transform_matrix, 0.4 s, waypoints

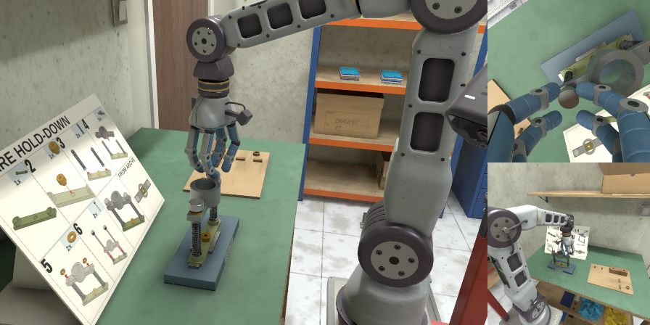R 680 -65 165, 0 0 -100, 48 88 0, 16, tips 18 -16 146, 18 16 147, -18 16 146, -18 -16 146. Base. Camera 491 690 533, 15 -90 -42, -98 -18 3
matrix: -0.879 0.478 -0.004 0.680 0.478 0.879 -0.003 -0.065 0.002 -0.005 -1.000 0.165; gripper: 0.016; thumb: 0.018 -0.016 0.146; index: 0.018 0.016 0.147; middle: -0.018 0.016 0.146; ring: -0.018 -0.016 0.146
base: 0.000 0.000 0.000

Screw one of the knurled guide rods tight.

matrix: -0.905 -0.426 -0.003 0.680 -0.426 0.905 -0.004 -0.065 0.005 -0.002 -1.000 0.165; thumb: 0.018 -0.016 0.147; index: 0.018 0.017 0.147; middle: -0.018 0.017 0.147; ring: -0.018 -0.018 0.146
